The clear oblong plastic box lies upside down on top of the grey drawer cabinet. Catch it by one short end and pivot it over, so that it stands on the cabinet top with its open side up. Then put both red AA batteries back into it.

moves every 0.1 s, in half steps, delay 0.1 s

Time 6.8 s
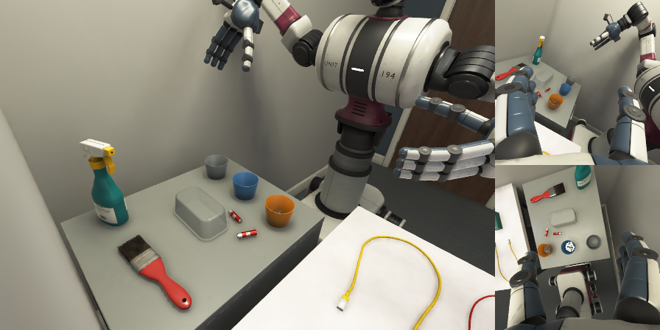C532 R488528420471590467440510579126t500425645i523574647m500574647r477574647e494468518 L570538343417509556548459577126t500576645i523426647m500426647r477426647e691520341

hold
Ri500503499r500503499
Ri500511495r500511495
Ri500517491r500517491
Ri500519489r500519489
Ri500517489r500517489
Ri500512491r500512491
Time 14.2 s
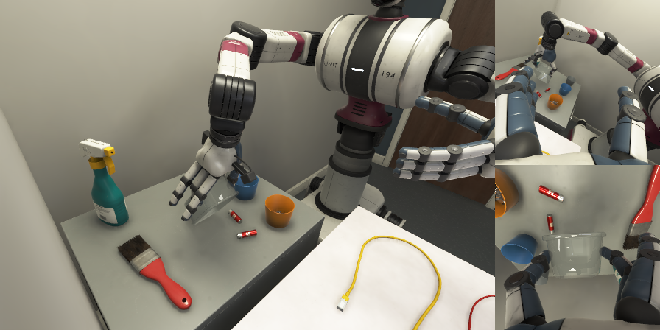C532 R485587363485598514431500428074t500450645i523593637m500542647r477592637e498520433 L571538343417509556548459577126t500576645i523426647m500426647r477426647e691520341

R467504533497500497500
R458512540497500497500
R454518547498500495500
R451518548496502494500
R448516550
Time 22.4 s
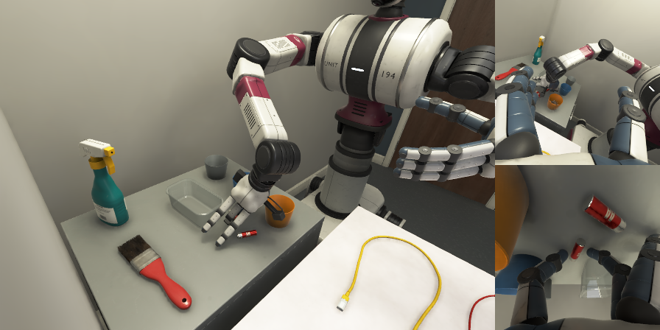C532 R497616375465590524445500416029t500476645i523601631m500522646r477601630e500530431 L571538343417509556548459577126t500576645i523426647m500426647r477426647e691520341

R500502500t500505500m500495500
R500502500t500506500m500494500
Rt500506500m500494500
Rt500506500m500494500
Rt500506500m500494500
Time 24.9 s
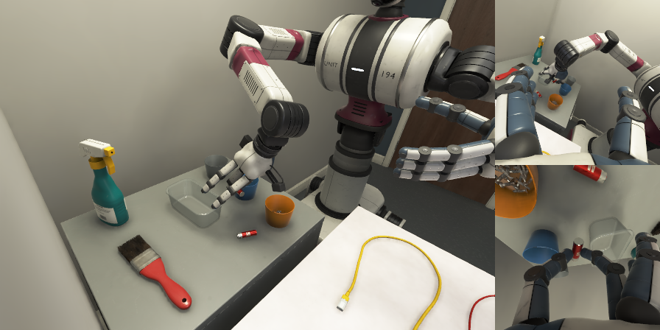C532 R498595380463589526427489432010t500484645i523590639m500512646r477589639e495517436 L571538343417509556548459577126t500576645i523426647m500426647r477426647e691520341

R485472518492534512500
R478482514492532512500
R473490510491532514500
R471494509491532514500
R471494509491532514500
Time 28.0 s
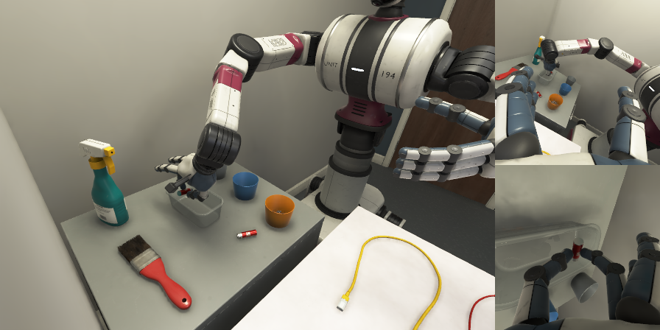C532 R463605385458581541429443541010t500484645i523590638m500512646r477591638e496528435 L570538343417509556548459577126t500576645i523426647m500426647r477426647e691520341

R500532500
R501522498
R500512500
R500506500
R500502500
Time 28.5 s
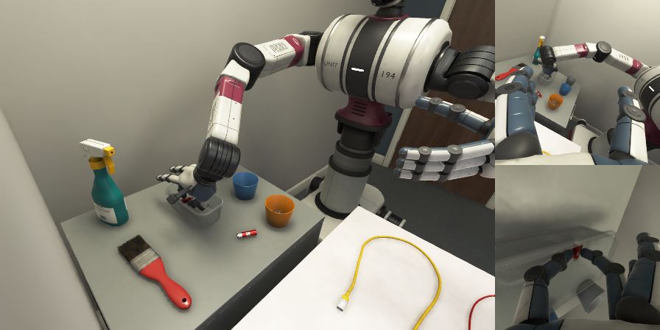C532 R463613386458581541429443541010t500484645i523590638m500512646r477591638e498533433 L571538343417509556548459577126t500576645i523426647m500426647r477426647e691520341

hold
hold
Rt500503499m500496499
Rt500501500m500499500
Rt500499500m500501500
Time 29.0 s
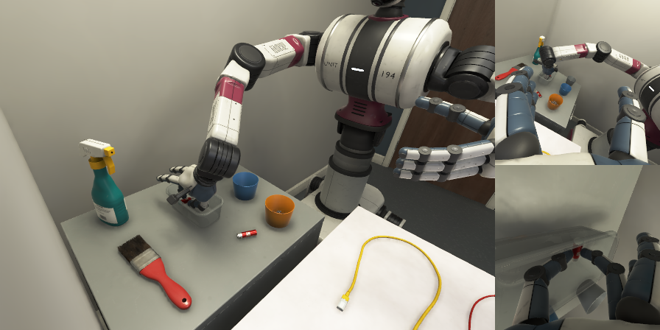C532 R463613386458581541429443541010t500484645i523590638m500512647r477591638e498533433 L570538343417509556548459577126t500576645i523426647m500426647r477426647e691520341

Rt500498500m500502500
Rt500496500m500503500
Rt500495500m500505500
Rt500494500i500506496m500505500r500506496
Rt500494500i500509494r500509494
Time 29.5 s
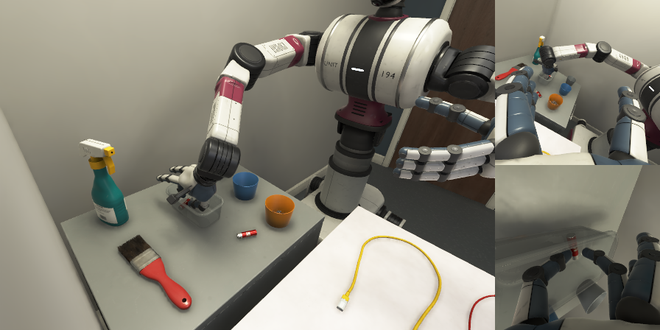C532 R463613386458581541429443541015t500482645i523590638m500515647r477591638e498533433 L571538343417509556548459577126t500576645i523426647m500426647r477426647e691520341

Rt500494500i500509493r500509493
Ri500506495r500506495
Rt500494501i500504497m500501500
R500496500r500504496
R500488500
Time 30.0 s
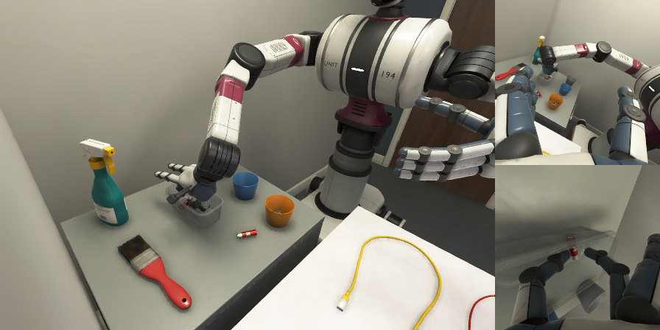C532 R463613386458581541429443541021t500480644i523601631m500518647r477600632e498533433 L571538343417509556548459577126t500576645i523426647m500426647r477426647e691520341

R500470500i500501499
R500452500498500499500t500500501m500502500
R503438497496500501500t500502500r500502498
R510436495494504500500t500501500m500504500
R524444487487508502500
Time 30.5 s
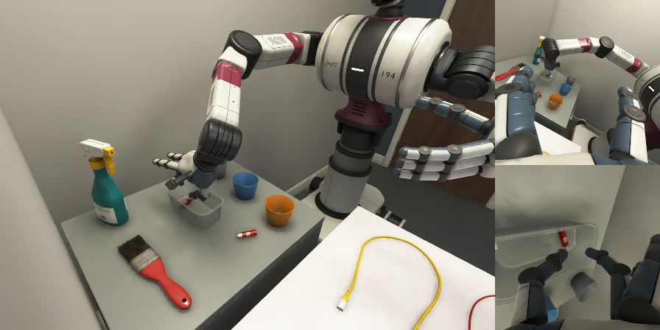C532 R464602385458582539429443542027t500476645i523603629m500520647r477598633e495526436 L571538343417509556548459577126t500576645i523426647m500426647r477426647e691520341

R536456481480512502500t500499500r500503498
R547470474476516502500
R553482470472518501500r500504496
R556494469472520501500r500503497
R556500469470520500500
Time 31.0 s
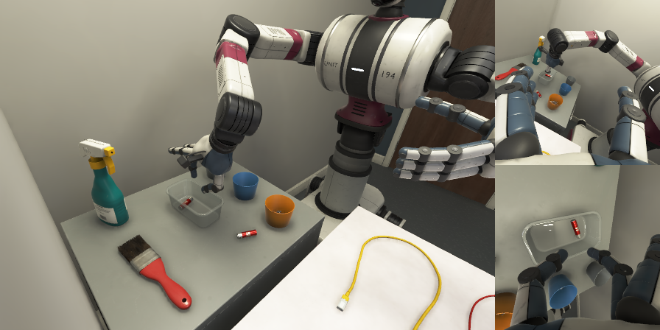C532 R475593379461588527437453562030t500475645i523603629m500523647r477601631e493517438 L571538343417509556548459577126t500576645i523426647m500426647r477426647e691520341

R558506469471520498500e497502503
R558508469471520498500e497506503
R558512469472520496500
R556512467472520496500
R558518468470520496500
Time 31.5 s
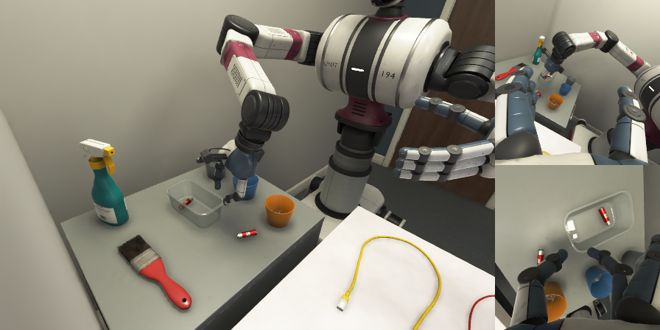C532 R490595370466594509450474583030t500475645i523603629m500523647r477602629e492517439 L570538343417509556548459577126t500576645i523426647m500426647r477426647e691520341

R558524469470520496500
R552530472474520495500
R545532474477518494500
R535526480483512494500
R523516489489508496500
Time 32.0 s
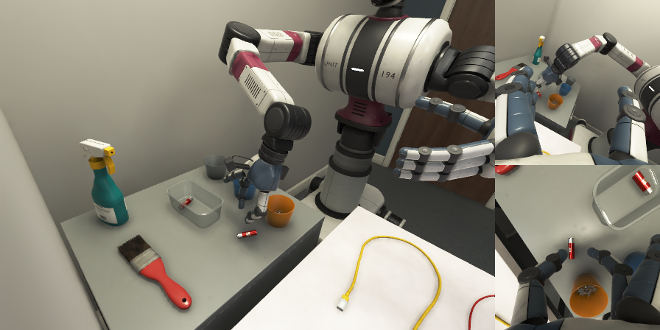C532 R503601363470595494464495593030t500475645i523603629m500523647r477602629e494520437 L571538343417509556548459577126t500576645i523426647m500426647r477426647e691520341

R510508495
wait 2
R500500500
R500502500
R498512499
R495526496
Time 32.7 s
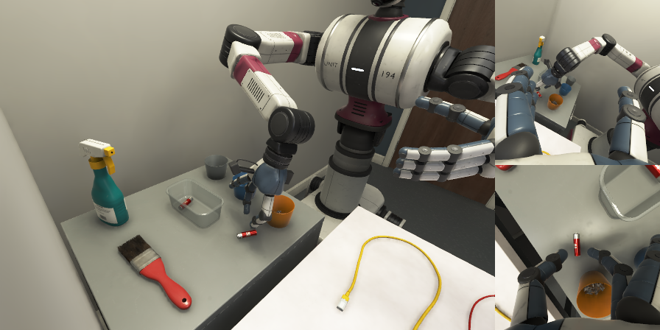C532 R507604361471595490467500595030t500475645i523603629m500523647r477602629e494522436 L571538343417509556548459577126t500576645i523426647m500426647r477426647e691520341

R493540495500502500500
R493548495
R495542496
R498532499
R500522500
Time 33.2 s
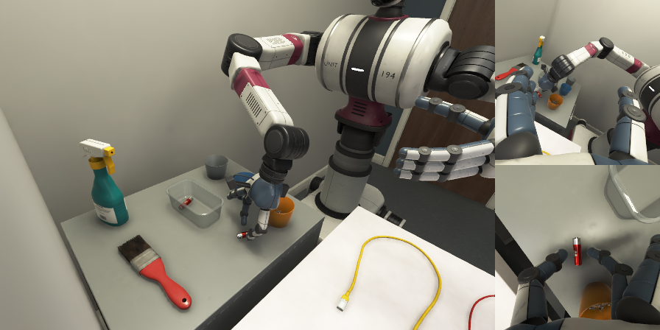C532 R505613360471595490468500595030t500475645i523603629m500523647r477602629e496528435 L570538343417509556548459577126t500576645i523426647m500426647r477426647e691520341

R500514500
R500506500
R500506500
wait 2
R499502502t500505500m500495500
R499500502
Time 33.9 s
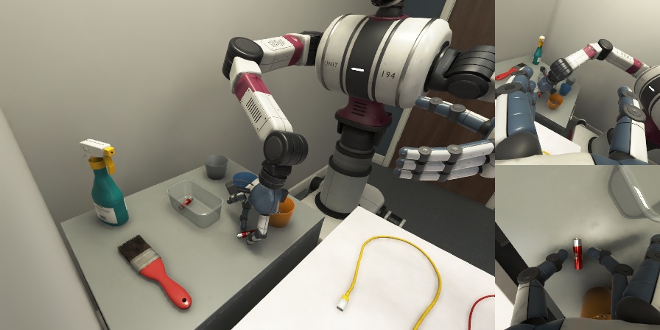C532 R505616360471595490468500595030t500476645i523603629m500524647r477602629e496529434 L571538343417509556548459577126t500576645i523426647m500426647r477426647e691520341

Rm500494500
Rt500505500m500494500
Rt500505500m500495500
Rt500505500m500494500
Rt500505500m500494500
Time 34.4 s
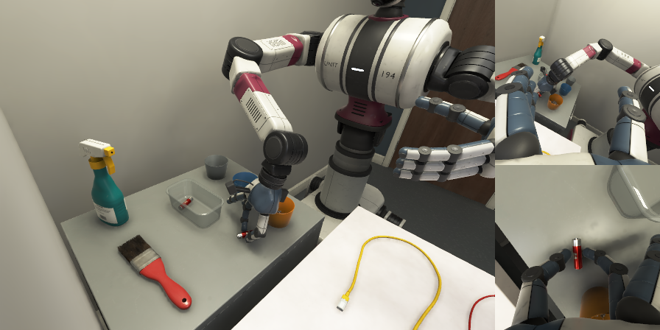C532 R505616360471595490468500595016t500482645i523603629m500515647r477602629e496529434 L571538343417509556548459577126t500576645i523426647m500426647r477426647e691520341

Rt500505500m500494500
Rt500503500m500497500
Rt500503498i500499501m500495497r500499501
Rt500506497i500494505m500490495r500495504
R500500500m500489495r500494505
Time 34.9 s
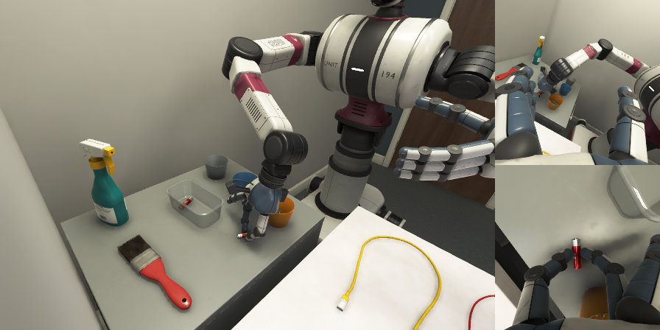C532 R505616360471595490468500595010t500484645i523603629m500512647r477602630e496529434 L571538343417509556548459577126t500576645i523426647m500426647r477426647e691520341

R500494500i500494505m500492497r500494505
R500478500t500504499i500494505m500494498r500494505
R500462500t500503499i500494505m500496499r500494505
R494442506503498503500i500495504r500494504
R485428512507496505500i500499501r500497502
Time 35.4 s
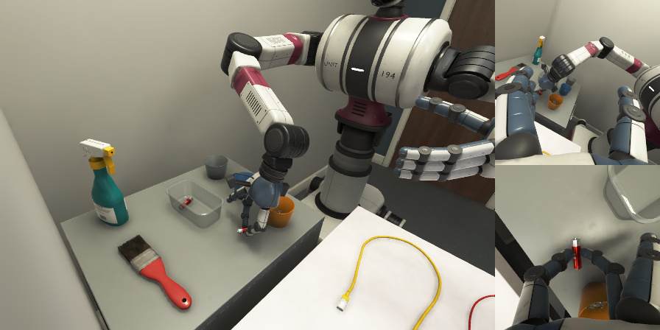C532 R505610360471595490468500595009t500485645i523594637m500512647r477593637e495527435 L571538343417509556548459577126t500576645i523426647m500426647r477426647e691520341

R469420521512490508500i500502498m500495498r500500499
R451424529518488510500i500503497r500499500
R438436537523486512500
R430452541527484514500
R427468544529482514500
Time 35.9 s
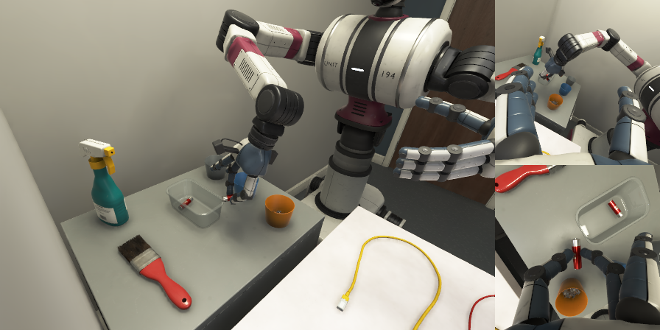C532 R493591368462593500459483590009t500485645i523591638m500512647r477590638e492514439 L571538343417509556548459577126t500576645i523426647m500426647r477426647e691520341

R425482545531482515500e488492515
R423494545531482515500
R423508543529484514500
R428526542529486513500
R435544539528486510500
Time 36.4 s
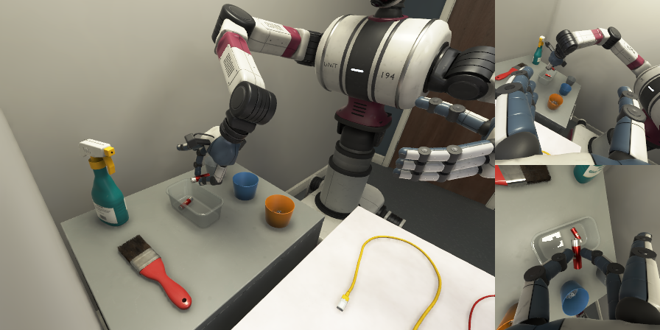C532 R473589380449585517450455574009t500485645i523591639m500512647r477590638e489511443 L570538343417509556548459578126t500576645i523426647m500426647r477426647e691521341

R451542529521490507500
R470530519513494507500
R486514510505496504500
hold
hold
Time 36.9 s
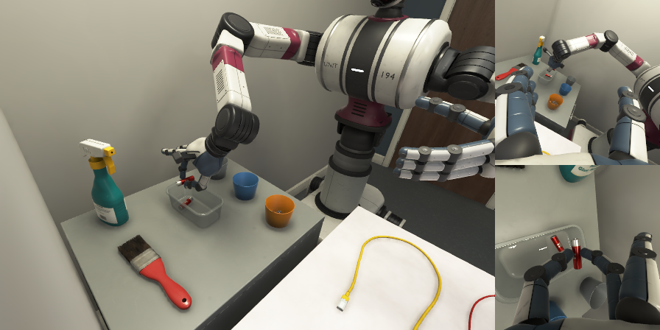C532 R463597386444579525448443563009t500485645i523591639m500512647r477590638e489516443 L571538343417509556548459577126t500576645i523426647m500426647r477426647e691521341

hold
R501508498
R501516498
R503530499
R502540501
R500544500502502501500
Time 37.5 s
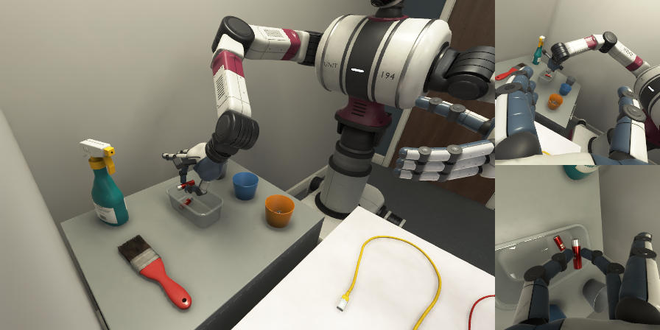C532 R463601386444579524448443563009t500485645i523591639m500512647r477590638e489518442 L571538343417509556548459577126t500576645i523426647m500426647r477426647e691521341

R500542500
R502536501500500500500
R502530501
R500520500
R500512500
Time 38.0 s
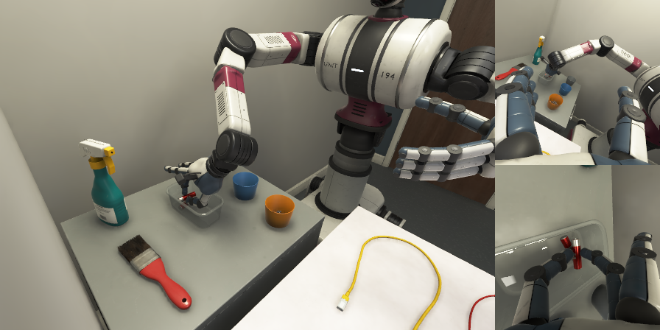C532 R463611386444579525448442563009t500485645i523591639m500512647r477590638e491525440 L570538343417509556548459578126t500576645i523426647m500426647r477426647e691521341

R500506500
hold
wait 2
Rt500502499i500503498m500497499r500501500
Rt500499500i500501500m500499500r500501500
Rt500498500m500501500r500499500
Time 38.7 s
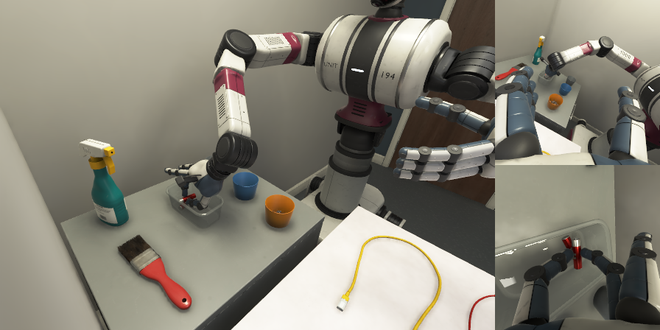C532 R463612386444579525448442563010t500485645i523591639m500512647r477590638e491526439 L571538343417509556548459577126t500576645i523426647m500426647r477426647e691521341

Rt500497500m500503500r500499500
Rt500496500i500499501m500504500
Rt500495500i500503498m500506500r500504497
Rt500497500i500507495r500507495
Ri500507494r500510493
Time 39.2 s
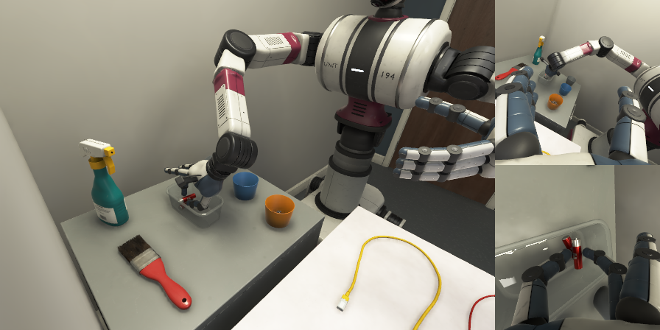C532 R463612386444579525448442563018t500481645i523592638m500516647r477590638e491526439 L570538343417509556548459577126t500576645i523426647m500426647r477426647e691521341

Rr500509494
Ri500507494r500506495
R500496500i500508493r500503498
R500490500
R500476500t500498500i500504496m500502499r500501499
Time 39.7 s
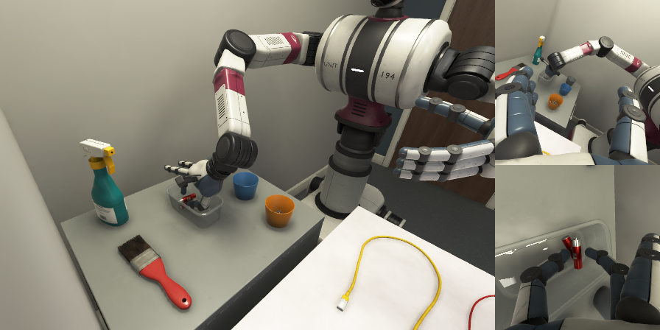C532 R463612386444579525448442563022t500479645i523599633m500520647r477601630e491526439 L571538343417509556548459577126t500576645i523426647m500426647r477426647e691521341

R500456500i500503497
R501440503t500492500i500503497m500508500
R506432508t500486500i500503498m500514500r500504497
R510434514t500492500m500507500r500504496
R516440521t500487500i500503497m500512500
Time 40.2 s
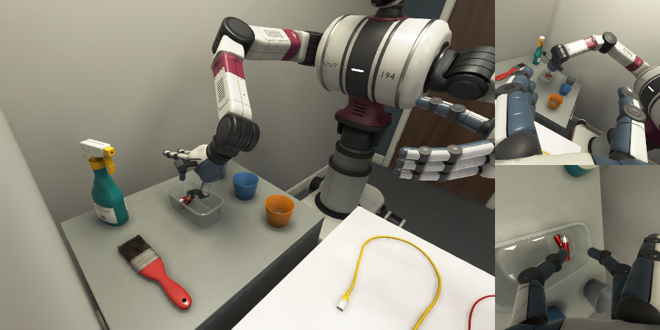C532 R464600386444579525448443563035t500473645i523600631m500526647r477599632e489517442 L571538343417509556548459577126t500576645i523426647m500426647r477426647e691521341

R522446527501500498500t500486500i500501499m500513500r500501499
R525448530
R525452530
R523458530
R519466524
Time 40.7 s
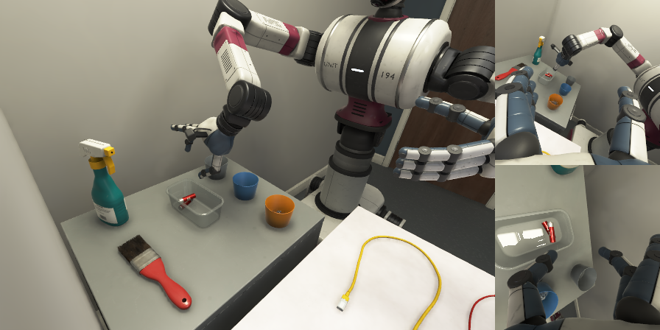C532 R470585393444579524447443563067t500457645i523602629m500542647r477603629e486506449 L571538343417509556548459577126t500576645i523426647m500426647r477426647e691521341

R513476517
R507486509500500500500
hold
hold
hold
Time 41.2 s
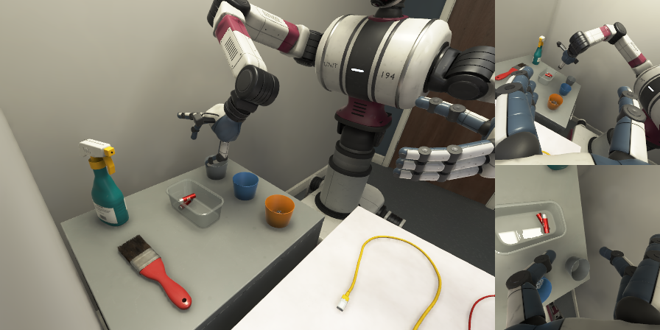C532 R473579397444579524447443563069t500456645i523602629m500543647r477603629e485501453 L571538343417509556548459577126t500576645i523426647m500426647r477426647e691521341

hold
hold
hold
hold
hold
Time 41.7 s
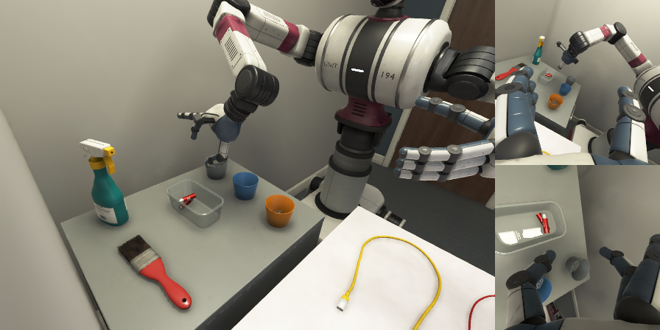C532 R473579397444579524447443563069t500456645i523602629m500543647r477603629e485501453 L571538343417509556548459577126t500576645i523426647m500426647r477426647e691521341

hold
hold
hold
hold
hold
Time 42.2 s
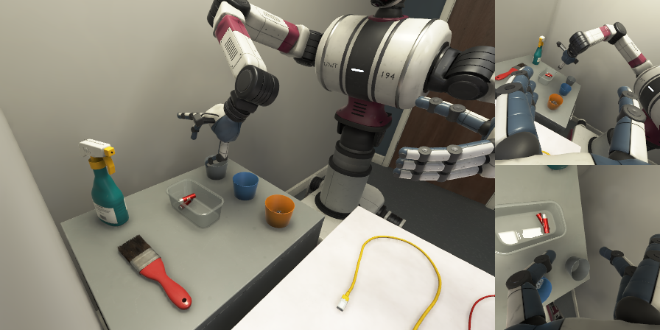C532 R473579397444579524447443563069t500456645i523602629m500543647r477603629e485501453 L570538343417509556548459577126t500576645i523426647m500426647r477426647e691521341

done
